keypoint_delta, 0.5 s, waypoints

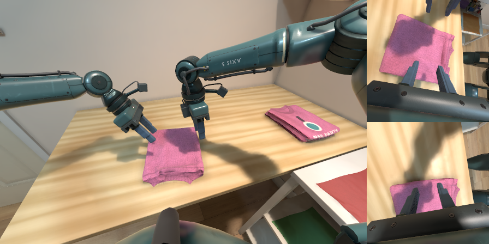R 57 316 342, 19 98 -10, 20 -14 -97, 42. L -106 312 323, 58 82 -5, 11 -14 -98, 42. Base. Camera 1204, 0 63 78, 100 0 0

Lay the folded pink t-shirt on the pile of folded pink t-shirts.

R493502509507500499494499488 L501502511502495491503498500
